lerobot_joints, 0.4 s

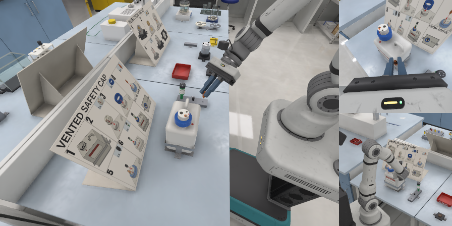R joints 4 5 144 81 44 45, 429 124 194, 33 66 -68, 89 -46 -1, 11. Torso joints 455. Base. Camera 344 571 582, 30 -58 -76, -89 -46 0
{"j1.pos": 4.4, "j2.pos": 4.7, "j3.pos": 143.9, "j4.pos": 80.6, "j5.pos": 43.7, "j6.pos": 45.2, "grip.pos": 10, "t1.pos": 455.2, "forward.pos": 0.0, "left.pos": 0.0, "turn_left.pos": 0.0}

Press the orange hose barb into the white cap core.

{"j1.pos": -9.3, "j2.pos": -1.7, "j3.pos": 143.1, "j4.pos": 80.5, "j5.pos": 42.0, "j6.pos": 54.7, "grip.pos": 0, "t1.pos": 455.2, "forward.pos": 0.2, "left.pos": 0.0, "turn_left.pos": 0.0}
